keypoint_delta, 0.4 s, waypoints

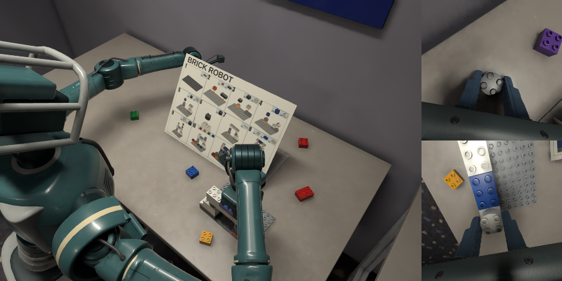R 68 717 405, 1 100 0, 69 0 73, 30. L 26 836 1009, 52 86 0, 1 -1 -100, 30. Base. Camera 856, -1 74 67, 100 2 0

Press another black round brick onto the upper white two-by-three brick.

R502500500488499492504501508 L501500500501501511501500492 B500500500
